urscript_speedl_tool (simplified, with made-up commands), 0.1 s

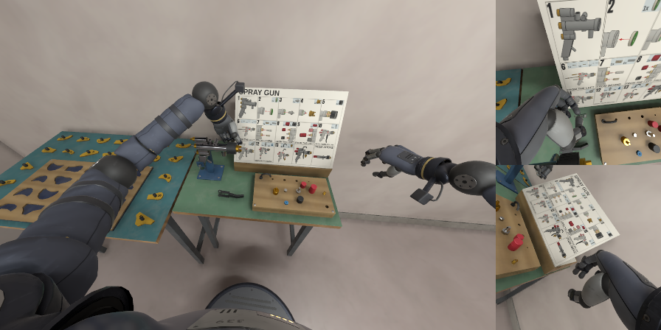R 419 422 369, 4 91 41, -51 -33 79, 30, tips 15 24 125, 24 69 126, 6 69 125, -10 40 66, -22 39 59. L -26 415 480, 49 78 -39, 13 -50 -85, 0, tips 18 -35 106, 19 -55 108, 6 -44 67, -10 -42 60, -21 -41 54. Base. Camera 1394, 0 74 67, 100 0 0

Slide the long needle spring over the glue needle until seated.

right: speedl(in_tool([0.000, 0.000, 0.000, 0.00, 0.00, 0.00]), a=5)
right: rq_move(175)
right: set_thumb([0.000, 0.000, 0.000])
right: set_index([0.000, 0.000, 0.000])
right: set_middle([0.000, 0.000, 0.000])
right: set_ring([0.000, 0.000, 0.000])
right: set_little([0.000, 0.000, 0.000])
left: speedl(in_tool([-0.176, -0.001, -0.168, -0.33, 0.49, -0.37]), a=5)
left: rq_move(255)
left: set_thumb([0.000, 0.000, 0.000])
left: set_index([0.000, 0.000, 0.000])
left: set_middle([0.000, 0.000, 0.000])
left: set_ring([0.000, 0.000, 0.000])
left: set_little([0.000, 0.000, 0.000])
set_base([0.000, 0.000, 0.00])
